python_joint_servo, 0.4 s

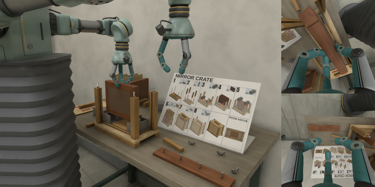R joints 101 17 -93 68 -119 115 84, 596 -92 1160, 0 0 -100, -34 94 0, 41, tips 0 -28 146, 25 14 146, -25 14 147. L joints 88 47 -93 128 -124 103 -83, 386 186 1048, -2 -4 -100, -66 -75 5, 20, tips 0 27 147, 8 -11 141, -7 -12 141. Torso joints 486. Base. Camera 508 -770 1261, -4 96 -26, 100 4 -1
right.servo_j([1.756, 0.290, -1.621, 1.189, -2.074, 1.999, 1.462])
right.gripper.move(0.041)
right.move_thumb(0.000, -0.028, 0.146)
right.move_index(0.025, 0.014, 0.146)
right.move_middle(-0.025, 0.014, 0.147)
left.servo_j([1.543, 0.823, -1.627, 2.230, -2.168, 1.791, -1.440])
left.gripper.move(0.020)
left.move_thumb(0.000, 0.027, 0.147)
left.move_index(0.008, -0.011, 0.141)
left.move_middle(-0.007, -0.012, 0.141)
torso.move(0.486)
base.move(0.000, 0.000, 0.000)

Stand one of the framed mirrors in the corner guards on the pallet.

right.move_thumb(0.000, -0.029, 0.146)
left.servo_j([1.534, 0.823, -1.629, 2.230, -2.174, 1.785, -1.437])
left.gripper.move(0.005)
left.move_thumb(0.000, 0.005, 0.137)
left.move_index(0.000, 0.000, 0.135)
left.move_middle(-0.001, 0.000, 0.135)
